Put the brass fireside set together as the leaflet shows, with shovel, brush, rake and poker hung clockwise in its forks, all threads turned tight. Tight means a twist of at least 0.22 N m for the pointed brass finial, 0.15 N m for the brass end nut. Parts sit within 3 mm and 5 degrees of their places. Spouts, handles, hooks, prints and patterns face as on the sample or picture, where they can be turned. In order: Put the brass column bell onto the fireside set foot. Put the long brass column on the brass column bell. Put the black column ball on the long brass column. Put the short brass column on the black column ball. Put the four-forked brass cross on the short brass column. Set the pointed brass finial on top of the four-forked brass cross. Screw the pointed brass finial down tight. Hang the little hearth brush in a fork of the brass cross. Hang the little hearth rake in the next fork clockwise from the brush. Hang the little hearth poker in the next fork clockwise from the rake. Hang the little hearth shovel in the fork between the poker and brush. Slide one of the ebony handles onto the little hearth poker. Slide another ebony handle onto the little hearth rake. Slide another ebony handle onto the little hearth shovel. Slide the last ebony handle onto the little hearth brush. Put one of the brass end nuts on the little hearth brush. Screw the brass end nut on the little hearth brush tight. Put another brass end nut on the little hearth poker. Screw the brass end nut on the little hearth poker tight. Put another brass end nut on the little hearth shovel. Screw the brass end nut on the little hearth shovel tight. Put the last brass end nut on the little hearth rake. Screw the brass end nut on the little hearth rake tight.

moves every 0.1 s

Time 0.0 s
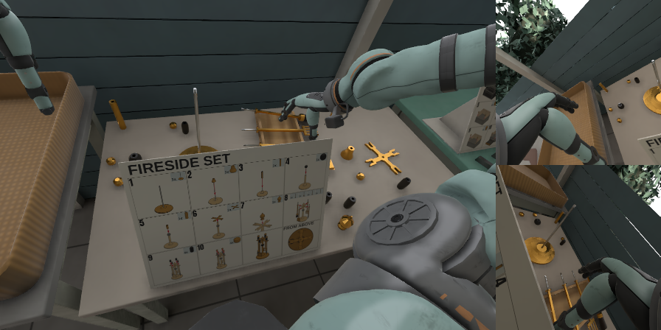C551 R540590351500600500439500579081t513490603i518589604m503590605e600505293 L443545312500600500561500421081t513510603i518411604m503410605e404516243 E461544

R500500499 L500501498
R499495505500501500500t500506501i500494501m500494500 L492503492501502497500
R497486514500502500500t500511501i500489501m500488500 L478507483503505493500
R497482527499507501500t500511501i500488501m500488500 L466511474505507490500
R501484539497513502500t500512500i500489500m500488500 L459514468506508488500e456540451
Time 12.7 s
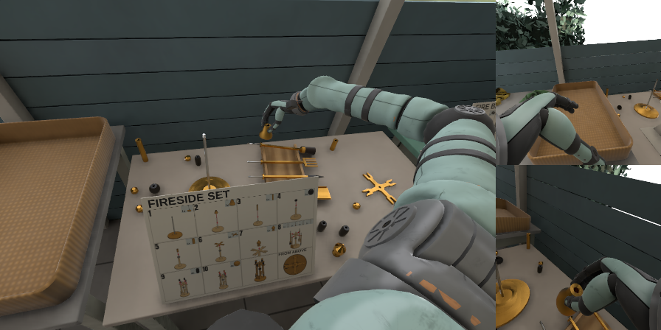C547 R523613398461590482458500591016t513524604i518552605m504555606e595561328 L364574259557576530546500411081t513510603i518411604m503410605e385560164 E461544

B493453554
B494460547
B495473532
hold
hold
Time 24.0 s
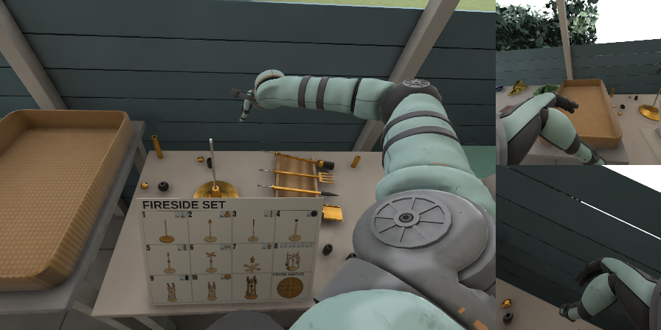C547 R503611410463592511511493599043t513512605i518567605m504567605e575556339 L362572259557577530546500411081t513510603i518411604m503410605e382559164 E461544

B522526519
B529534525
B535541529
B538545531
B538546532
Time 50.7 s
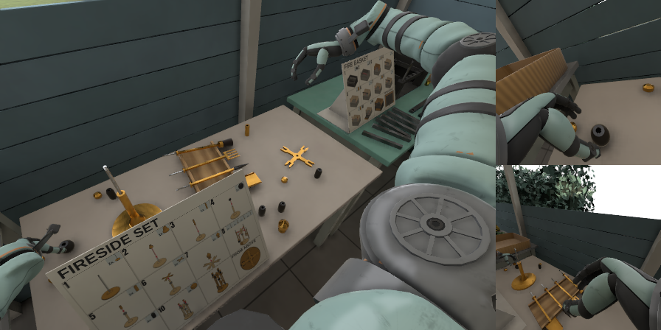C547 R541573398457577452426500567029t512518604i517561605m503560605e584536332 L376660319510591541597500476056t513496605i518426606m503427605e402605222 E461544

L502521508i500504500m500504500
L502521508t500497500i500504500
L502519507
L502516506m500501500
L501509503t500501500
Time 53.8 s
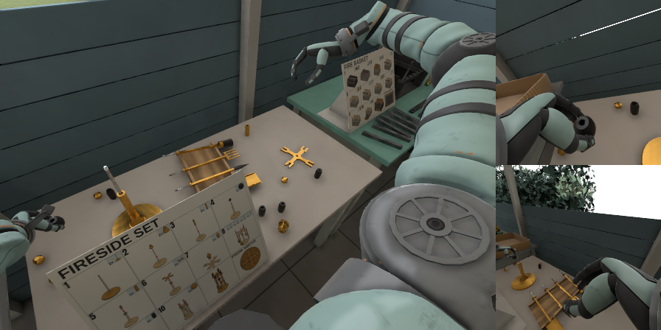C547 R541573398457577452426500567029t512518604i517561605m503560605e583536332 L385638326520589542589502454029t513482605i518441605m504442605e395598222 E461544

L520452508501515499500
L522453509501515500500
L523454510500514500500e489476512
L526456512500514500500e492475516
L529458514499515500500
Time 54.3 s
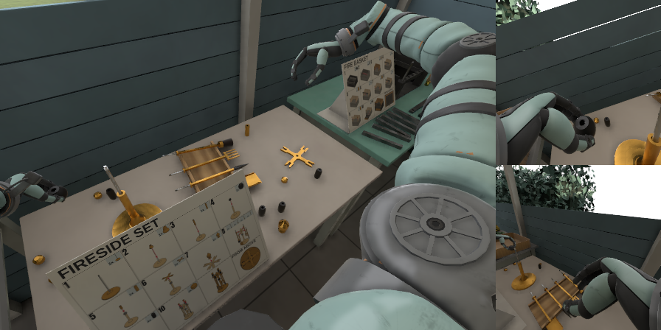C547 R541573398457577452426500567029t512518604i517561605m503560605e584536332 L398612332530589535573502432029t513482605i517441605m504442605e390587227 E461544

L531461515498515501500
L535467518498514501500
L538473520498514501500
L536484519498511500500
L530495516499506500500
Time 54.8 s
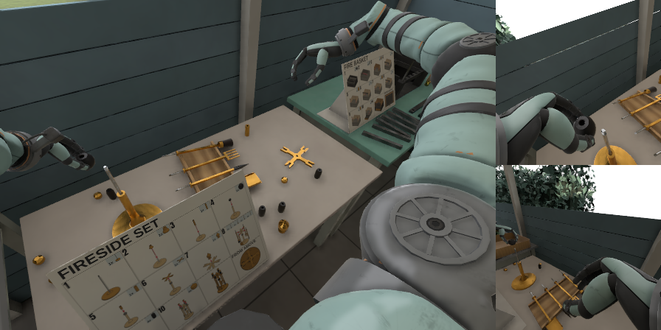C547 R541573398457577452426500567029t512518604i517561605m503560605e583536332 L415596341536590524555500416029t513482605i517441605m504442605e394576242 E461544

L517502508
L505506501
hold
hold
hold
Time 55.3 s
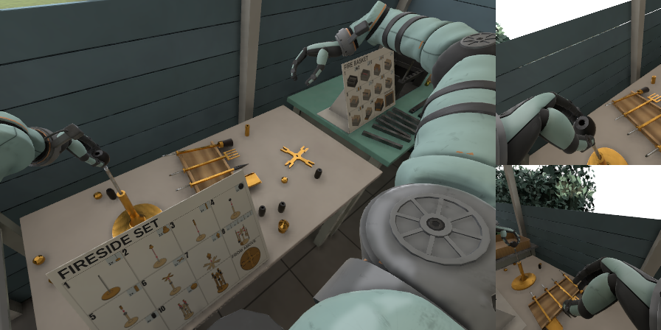C547 R541573398457577452426500567029t512518604i517561605m503560605e584536332 L422597344537590522552500415029t513482605i517441605m504442605e396577245 E461544

hold
L500501499500501500500
hold
L500502498
L500504497t502483496
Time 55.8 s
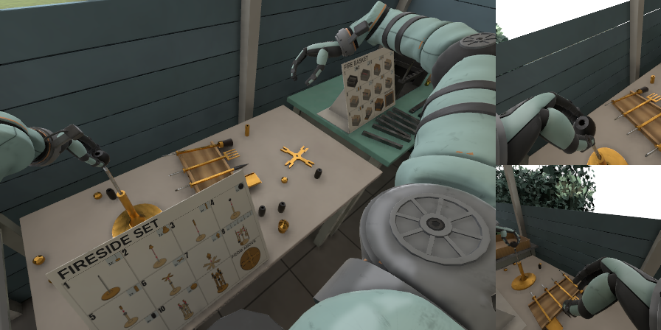C547 R541573398457577452426500567029t512518604i517561605m503560605e584536332 L422598344537590522551500414029t513482605i517441605m504442605e396577244 E461544

L500505497
L500505498
L500505499
L500505499500500501500
L500506498
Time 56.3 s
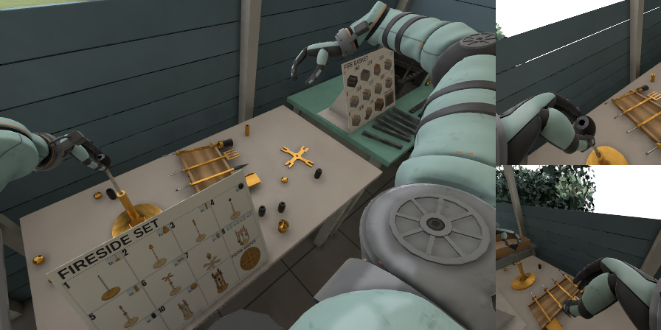C547 R541573398457577452426500567029t512518604i517561605m503560605e584536332 L422600344536591522551500414029t513482605i517441605m504442605e397578244 E461544

L500505498
L500503498
hold
hold
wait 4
L499500498
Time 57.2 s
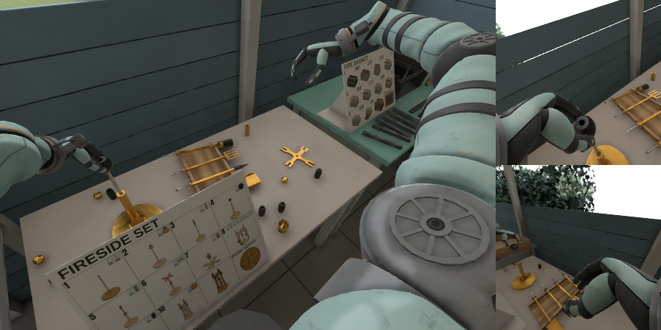C547 R541573398457577452426500567029t512518604i517561605m503560605e583536332 L422602343536591522551500414029t513482605i517441605m504442605e397579244 E461544

hold
hold
L500513499
L500526499
L501536499
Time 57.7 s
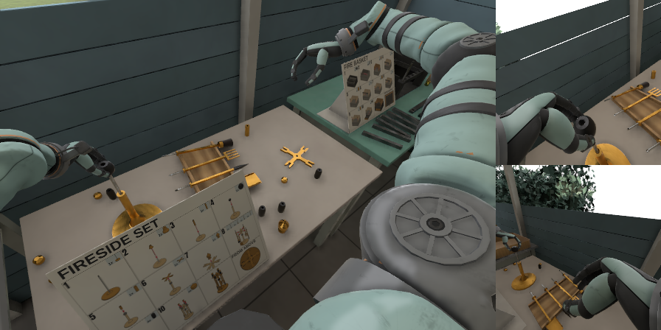C547 R541573398457577452426500567029t512518604i517561605m503560605e583536332 L421607344536591522551500414029t513482605i517441605m504442605e397582243 E461544

L501541499
L500538499501500500500
L500532499
L500522498
L500512498t501487497i500509498m500504499
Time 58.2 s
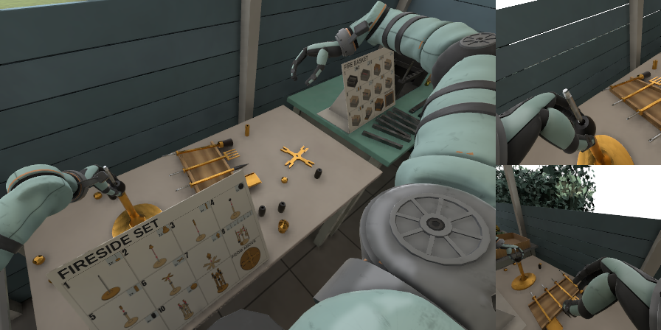C547 R541573398457577452426500567029t512518604i517561605m503560605e584536332 L422625344536591522551500414029t513482605i517441605m504442605e401590241 E461544

L500505499t500496499i500503499m500501499
Lt500501500i500499500m500499500
Lt500501500
Lt500501500i500498500m500498500
Lt500502500i500498500m500497500
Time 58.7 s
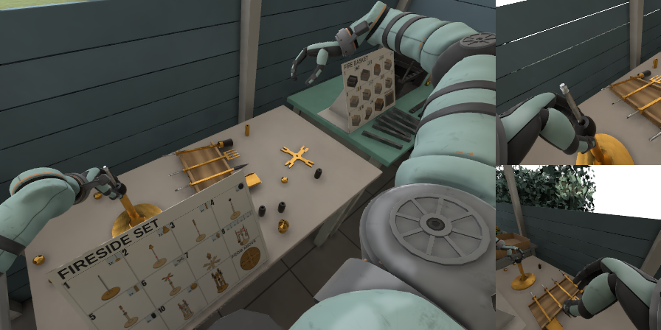C547 R541573398457577452426500567029t512518604i517561605m503560605e583536332 L422626344536591522551501414033t513485605i518439605m503440605e402591241 E461544

Lt500505500i500494500m500493500
Lt500506500i500493500m500492500
Lt500504500
hold
hold
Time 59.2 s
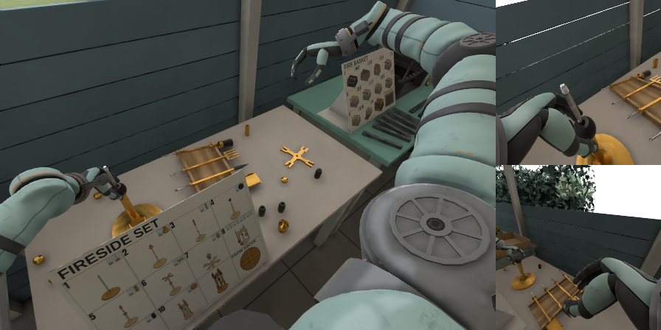C547 R541573398457577452426500567029t512518604i517561605m503560605e583536332 L422626344536591522551501414046t513490605i518432605m503431605e402591241 E461544

hold
L496489496
L491478492
L487471490
L485469488500500499500
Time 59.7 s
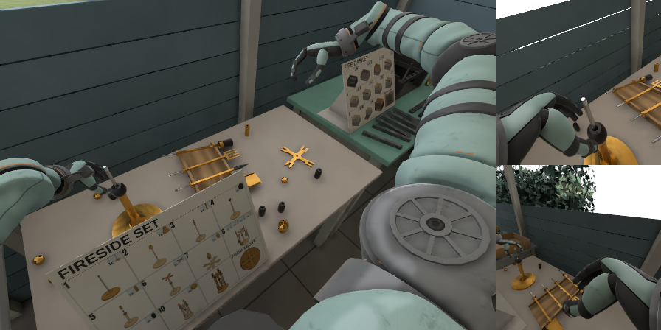C547 R541573398457577452426500567029t512518604i517561605m503560605e583536332 L418618341536591522551501414046t513490605i518432605m503431605e398587239 E461544

L480469479501500498500e478485482
L475470469502500497500e473486471
L473475462502501496500
L471481457502501495500
L471486455501501495500
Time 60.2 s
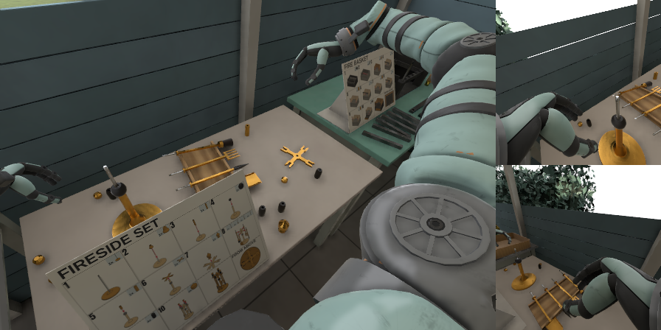C547 R541573398457577452426500567029t512518604i517561605m503560605e584536332 L405603325541588525551501414046t513490605i518432605m503431605e385581222 E461544

L471490454501501496500
L471493453502501496500
L471495453502501496500
L471497452502501496500
L471498452501501496500
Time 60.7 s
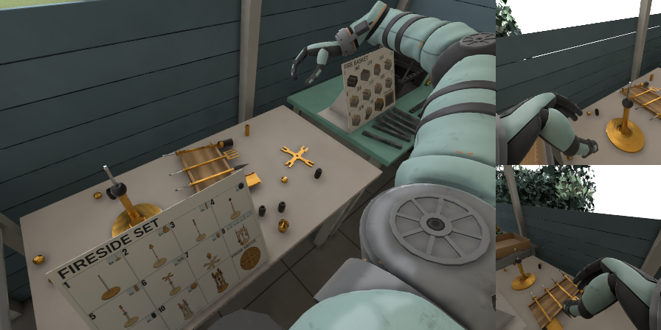C547 R541573398457577452426500567029t512518604i517561605m503560605e584536332 L388598298548583528550500413046t513490605i518432605m503431605e379577195 E461544

L471499452501501496500
L471500452502501496500e506493456
L471500452502501496500
L471500452502501496500
L471499452502501496500
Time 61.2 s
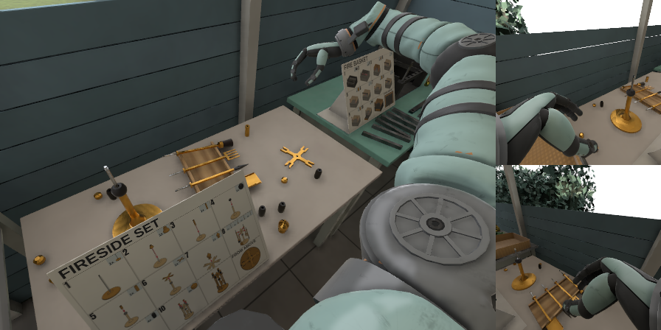C547 R541573398457577452426500567029t512518604i517561605m503560605e583536333 L372597273554578530548500412046t513490605i518432605m503431605e381573172 E461544

L472498454502501497500
L478498463501501498500
L484498473
L491499485500500499500
hold
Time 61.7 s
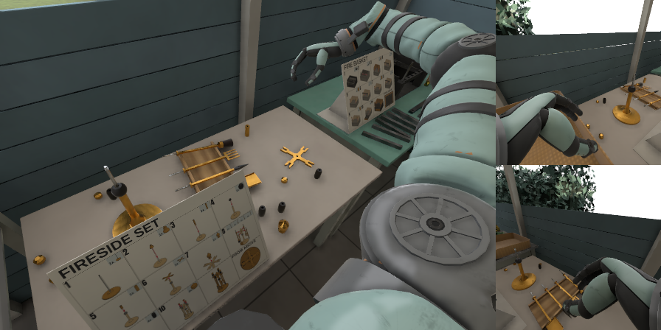C547 R541573398457577452426500567029t512518604i517561605m503560605e583536333 L363595259557576531548500412046t513490605i518432605m503431605e385570161 E461544

L500501499
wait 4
L500502500
hold
hold
hold
R500501499
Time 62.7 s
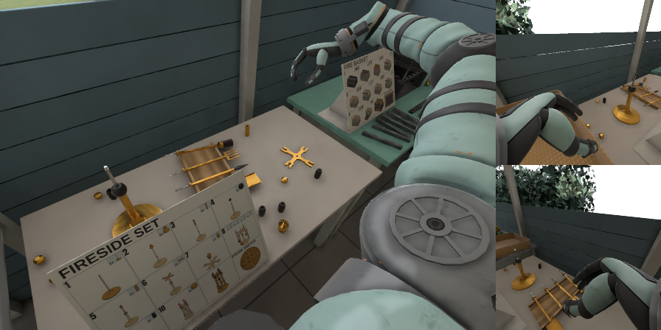C547 R541573398457577452426500567029t512518604i517561605m503560605e583536333 L363596259557576531548500412046t513490605i518432605m503431605e385570162 E461544

R496502501503499502500
R488504505508497504500
R479506508513495506500
R471509511518494509500e496515506
R465511515522495513500
